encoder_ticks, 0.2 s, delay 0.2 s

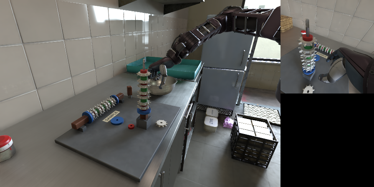R joints 107 64 -122 129 46 -41 98, 462 -136 162, 3 45 -89, 100 -5 0, 29, tips 13 11 104, 13 68 105, 5 37 62, -8 34 56, -18 33 50. Torso joints 763. Base. Camera 284 401 372, 37 -84 -40, -92 -40 -1
3264,2779,666,3518,2577,1581,3168,29,13,11,104,13,68,105,5,37,62,-8,34,56,-18,33,50,763,0,0,2048

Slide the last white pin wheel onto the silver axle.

3132,2788,660,3515,2393,1620,3245,28,13,11,104,13,68,105,5,37,63,-8,34,55,-18,33,50,762,0,0,2048
